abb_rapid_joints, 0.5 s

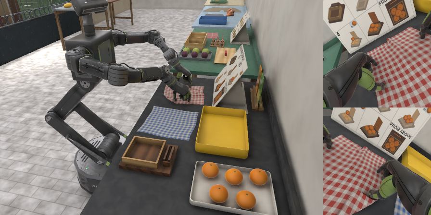R joints 89 27 -104 89 -125 52 -102, 582 -44 14, -1 18 -98, 100 7 0, 41, tips 15 8 124, 15 86 125, 6 44 74, -10 40 66, -22 39 60. L joints 83 43 -96 100 50 -59 78, 562 151 15, 1 -16 -99, -100 -9 0, 41, tips 15 -8 124, 15 -85 126, 6 -44 74, -10 -40 66, -22 -39 60. Torso joints 327. Base. Camera 785 -1296 711, -22 83 -51, 97 24 -2
T_ROB_R: MoveAbsJ [89.1,26.8,-103.7,89.3,-124.7,52.0,-102.1], vmax, fine, tool0;
T_ROB_R: g_MoveTo 41.3;
T_ROB_R: Set_thumb [14.8,8.3,124.2];
T_ROB_R: Set_index [15.3,85.5,125.4];
T_ROB_R: Set_middle [6.3,43.7,74.4];
T_ROB_R: Set_ring [-9.9,40.0,66.5];
T_ROB_R: Set_little [-21.5,38.9,60.0];
T_ROB_L: MoveAbsJ [83.4,43.1,-95.8,100.2,49.7,-59.3,77.9], vmax, fine, tool0;
T_ROB_L: g_MoveTo 40.7;
T_ROB_L: Set_thumb [14.7,-8.4,124.4];
T_ROB_L: Set_index [14.9,-84.7,125.5];
T_ROB_L: Set_middle [6.3,-43.5,74.1];
T_ROB_L: Set_ring [-9.7,-40.4,66.3];
T_ROB_L: Set_little [-21.6,-39.0,60.1];
Set_torso [327.4];
Set_base [0.0,0.0,0.0];

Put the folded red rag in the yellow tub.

T_ROB_R: MoveAbsJ [88.5,26.4,-103.9,88.3,-124.6,51.5,-102.5], vmax, fine, tool0;
T_ROB_R: g_MoveTo 26.7;
T_ROB_R: Set_thumb [15.2,12.4,124.2];
T_ROB_R: Set_index [15.1,79.8,125.4];
T_ROB_R: Set_middle [6.3,43.7,75.1];
T_ROB_R: Set_ring [-10.6,40.0,66.0];
T_ROB_R: Set_little [-21.4,38.9,60.1];
T_ROB_L: MoveAbsJ [83.1,42.8,-96.0,99.6,49.9,-59.0,77.6], vmax, fine, tool0;
T_ROB_L: g_MoveTo 25.4;
T_ROB_L: Set_thumb [15.3,-13.0,124.2];
T_ROB_L: Set_index [15.0,-81.0,125.5];
T_ROB_L: Set_middle [6.3,-43.5,74.2];
T_ROB_L: Set_ring [-9.7,-40.4,66.4];
T_ROB_L: Set_little [-21.4,-39.1,60.2];
